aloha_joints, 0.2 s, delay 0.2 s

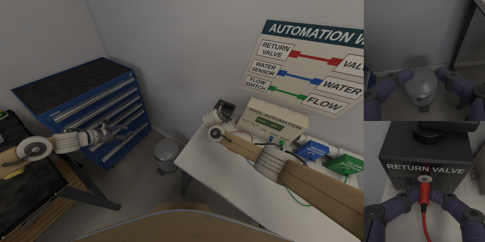R joints 44 5 -64 60 40 -73 139, 596 -225 56, 65 -42 -63, -54 -84 0, 8, tips 0 -13 146, 0 12 146. L joints 22 63 -43 105 -25 -6 149, 468 279 90, 63 -53 -56, -64 -76 0, 28, tips 0 22 146, 0 -22 147. Torso joints 585. Base. Head 0 49. Camera 95 2 592, 66 0 -75, 0 -100 0
[0.392, 1.092, -0.745, 1.830, -0.433, -0.110, 2.600, 0.22, 0.000, 0.022, 0.146, 0.000, -0.022, 0.147, 0.768, 0.080, -1.112, 1.044, 0.696, -1.281, 2.430, 0.06, 0.000, -0.013, 0.146, 0.000, 0.012, 0.146, 0.585, 0.000, 0.000, 0.000, 0.000, 0.849]

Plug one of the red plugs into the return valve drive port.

[0.395, 1.088, -0.746, 1.828, -0.436, -0.112, 2.600, 0.22, 0.000, 0.023, 0.146, 0.000, -0.022, 0.146, 0.770, 0.073, -1.070, 1.007, 0.659, -1.244, 2.432, 0.00, 0.000, 0.002, 0.139, 0.000, -0.009, 0.136, 0.585, 0.000, 0.000, 0.000, 0.000, 0.849]
